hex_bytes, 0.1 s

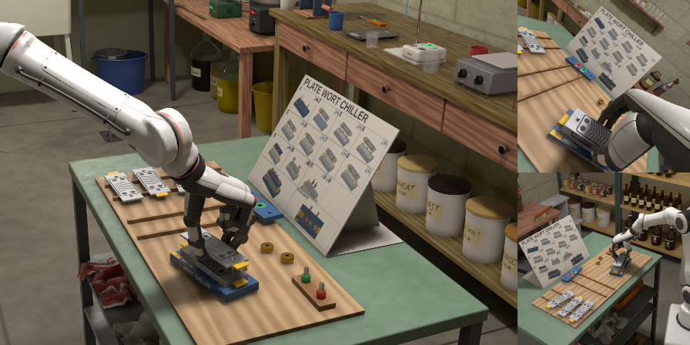R -64 719 1300, -2 100 0, 78 1 63, 45, tips 21 33 177, 34 99 178, 9 99 178, -14 61 80, -31 59 72. Base. Camera 806, 1 40 92, 100 -3 0

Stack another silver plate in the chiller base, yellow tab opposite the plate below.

80380081D800800800C72800800800800800800800800800800800800800800800800800800
